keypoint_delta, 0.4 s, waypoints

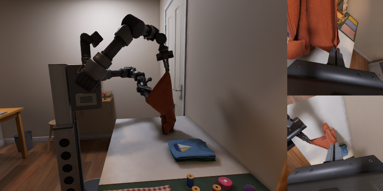R 165 27 1119, 20 98 1, 98 -20 0, 3. L 21 222 1117, 20 47 -86, -88 -30 -37, 3. Base. Camera 468, 0 18 98, 100 2 0

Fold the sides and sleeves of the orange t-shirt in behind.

R503496494507499501496501491 L467461482508519512496521513 B500500500
